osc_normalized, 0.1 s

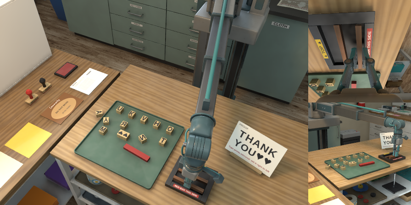R 997 212 48, 0 -4 -100, 100 0 0, 11. Camera 1484 329 997, -60 -32 -73, -47 88 0

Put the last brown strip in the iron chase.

[-0.003, 0.006, -0.002, 0.000, 0.000, 0.000, 0.87]
